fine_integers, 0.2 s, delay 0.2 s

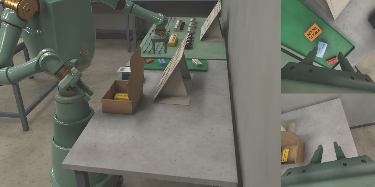R 406 -291 226, 62 28 -74, 39 -92 -2, 36. L 253 606 104, -3 -4 -100, -70 -71 5, 67. Base. Camera 1200 -1146 805, -48 75 -45, 85 52 -4
40587,-29091,22642,-27298,-5354,-10560,3615,25343,60598,10366,28616,-11683,-148,6740,0,0,0

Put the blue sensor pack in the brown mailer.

40606,-29062,22619,-27304,-5349,-10559,3615,24996,64467,9884,28567,-13162,184,6740,11,9,-5
